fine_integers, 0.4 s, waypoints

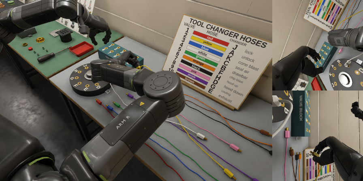R 613 -85 127, 54 -59 -60, 82 50 26, 12, tips 15 30 126, 24 57 126, 6 57 126, -10 43 56, -22 42 50. L 571 78 240, 16 26 -95, -85 52 0, 27, tips 15 -26 124, 24 -67 126, 6 -67 125, -10 -41 66, -22 -39 59. Base. Camera 53 -390 645, 60 33 -73, 49 -87 0
61251,-8493,12732,12120,18699,-2714,1214,1472,3024,12555,2358,5744,12611,607,5731,12607,-1006,4337,5570,-2188,4187,5048,57113,7835,24022,-14032,25017,2158,2652,1521,-2592,12437,2386,-6740,12569,615,-6749,12526,-969,-4060,6570,-2166,-3932,5913,0,0,0

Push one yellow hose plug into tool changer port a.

58144,-8372,13991,8143,17293,-3314,18,1569,4521,12150,2243,5120,12407,604,5008,12290,-1019,4363,5558,-2148,4187,5041,56002,-5142,24136,-17038,22841,2963,2779,1548,-2522,12490,2388,-6735,12570,619,-6771,12521,-973,-4060,6574,-2131,-3958,5845,-2,-9,3
